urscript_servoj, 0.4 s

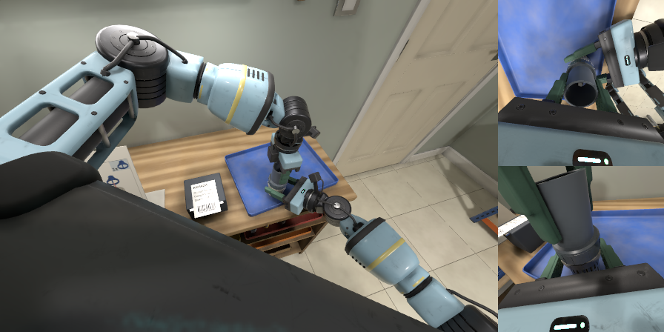R joints 55 19 -67 80 -68 22 -74, 496 87 48, 27 93 -25, 96 -27 0, 60. L joints 115 18 -115 90 -83 68 15, 494 76 117, 0 1 -100, -81 -58 -1, 48. Torso joints 472. Base. Head 23 52. Camera 139 30 586, 57 24 -78, 39 -92 0
servoj([0.9602, 0.3373, -1.1617, 1.3929, -1.1920, 0.3771, -1.2880]) # right
rq_move(115) # right
servoj([1.9993, 0.3109, -2.0041, 1.5622, -1.4484, 1.1916, 0.2545]) # left
rq_move(143) # left
set_torso([0.472])
set_base([0.000, 0.000, 0.0000])
set_head([0.4003, 0.9000])

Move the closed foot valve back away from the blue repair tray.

servoj([0.9649, 0.3420, -1.1631, 1.4022, -1.1942, 0.3740, -1.2821]) # right
rq_move(140) # right
servoj([1.9854, 0.3229, -1.9731, 1.5726, -1.4772, 1.2130, -0.6528]) # left
rq_move(166) # left
set_torso([0.471])
set_base([0.000, 0.000, 0.0001])
set_head([0.3991, 0.8983])
